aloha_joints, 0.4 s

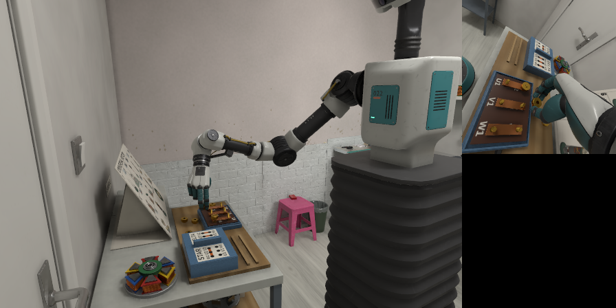R joints 25 34 83 65 -91 -60, 494 -362 83, 1 -1 -100, 48 88 0, 17, tips 15 30 124, 24 62 125, 7 63 125, -10 43 56, -22 42 51. Torso joints 442. Base. Camera 832 555 493, -43 -88 -23, -90 44 -3
[0.441, 0.587, 1.442, 1.129, -1.588, -1.045, 0.18, 0.015, 0.030, 0.124, 0.024, 0.062, 0.125, 0.007, 0.063, 0.125, -0.010, 0.043, 0.056, -0.022, 0.042, 0.051, 0.442, 0.000, 0.000, 0.000]

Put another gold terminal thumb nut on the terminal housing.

[0.572, 0.550, 1.266, 1.159, -1.902, -1.514, 0.03, 0.016, 0.041, 0.121, 0.023, 0.057, 0.124, 0.006, 0.058, 0.123, -0.010, 0.043, 0.056, -0.021, 0.041, 0.051, 0.442, 0.000, 0.000, 0.000]
